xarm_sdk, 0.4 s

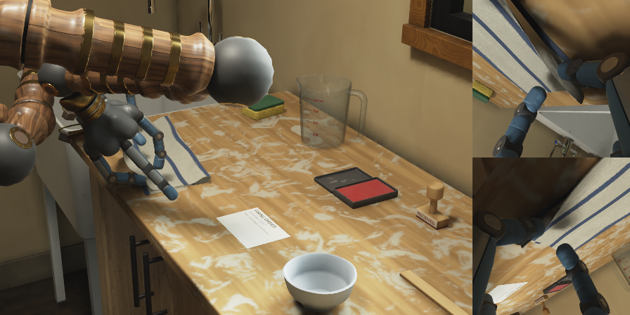R 483 12 937, 57 0 -82, 82 0 57, 26, tips 0 -23 178, 142 0 161, 0 22 178, -136 0 166. L 523 281 935, 57 0 -82, -82 -1 -57, 26, tips 0 23 179, 142 0 161, 0 -22 178, -142 0 161. Camera -23 -1371 1635, 41 81 -42, 89 -46 -1
right.set_servo_cartesian([482.5, 11.6, 936.5, 145.2, 0.0, 90.0])
right.set_gripper_position(113)
right.move_thumb(0.0, -23.5, 178.3)
right.move_index(141.5, 0.0, 161.2)
right.move_middle(0.2, 22.1, 178.2)
right.move_ring(-136.5, 0.0, 165.7)
left.set_servo_cartesian([523.2, 280.5, 935.5, -145.2, -0.3, -89.8])
left.set_gripper_position(113)
left.move_thumb(0.0, 23.5, 178.6)
left.move_index(142.3, 0.0, 160.9)
left.move_middle(0.0, -22.0, 178.1)
left.move_ring(-141.7, 0.0, 161.0)

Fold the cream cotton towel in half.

right.set_servo_cartesian([473.4, -9.5, 976.1, 156.5, -0.1, 90.0])
right.set_gripper_position(125)
right.move_thumb(0.0, -23.5, 178.8)
right.move_index(145.8, 0.0, 157.4)
right.move_middle(0.2, 24.0, 178.5)
right.move_ring(-142.1, 0.0, 161.2)
left.set_servo_cartesian([511.4, 267.7, 972.9, -150.7, -3.8, -75.6])
left.set_gripper_position(126)
left.move_thumb(0.0, 24.4, 178.5)
left.move_index(145.2, 0.0, 157.9)
left.move_middle(-0.1, -24.9, 178.5)
left.move_ring(-145.8, 0.0, 157.2)
